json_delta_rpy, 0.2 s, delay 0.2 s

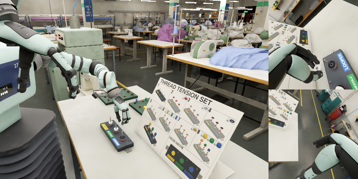R 469 -310 1224, 0 0 -100, 100 0 0, 81, tips 13 -10 103, 18 89 104, 3 90 105. L 498 115 902, 2 -1 -100, -83 55 -2, 14, tips 13 -24 104, 20 -50 105, 5 -51 105. Base. Camera 663 -575 1336, -14 92 -37, 99 15 -1

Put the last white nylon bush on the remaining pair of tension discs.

{"right": {"position": {"x": -0.4, "y": -0.1, "z": 0.1}}, "left": {"position": {"x": 0.9, "y": -3.8, "z": -3.4}, "rotation": {"roll": -0.1, "pitch": -0.3, "yaw": 0.3}, "grip": 0.00}}
